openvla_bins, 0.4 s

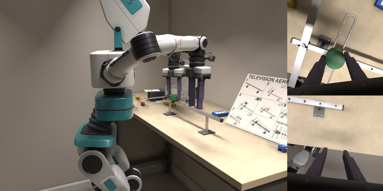R 222 40 1099, 1 98 21, 41 19 -89, 46. L 182 6 1533, 4 98 19, 81 8 -59, 53. Base. Camera 452, -1 -98 -21

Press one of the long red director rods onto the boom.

128 128 128 128 128 128 91 128 126 128 128 128 128 140 128 128 128
